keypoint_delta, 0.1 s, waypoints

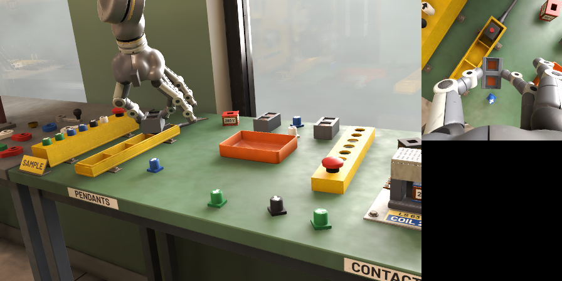R -166 266 1015, 4 92 39, 100 -3 -2, 37, tips 0 -32 175, 30 94 176, 0 29 177, -30 94 176. Base. Camera 371, -3 32 95, 100 10 0

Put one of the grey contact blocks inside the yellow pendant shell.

R482502510529499504500499493t500521493i500501500m500468488r500501500 B500500500
